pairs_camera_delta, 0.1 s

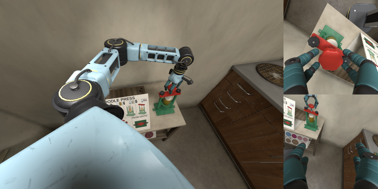R 524 223 213, -11 -32 94, 89 -46 -5, 112, tips 19 -66 131, 19 66 131, -19 66 131, -19 -66 131. L 195 -43 610, 0 58 81, -73 55 -39, 54, tips 18 35 131, 19 -35 131, -19 -35 131, -19 35 131. Base. Head 49 54. Camera 757, 0 -58 -81

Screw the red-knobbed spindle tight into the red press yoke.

R: position x=+0 y=+0 z=+0 | L: position x=+0 y=-1 z=+0 rotation rx=-0.1 ry=-21.0 rz=-29.2 grip=+1 index index_x=+0 index_y=+0 index_z=+0 middle middle_x=+0 middle_y=-1 middle_z=+0 ring ring_x=+0 ring_y=+1 ring_z=+0 | base forward=+0 left=+0 turn_left=+0.0 | head pan=-0.1 tilt=+0.0
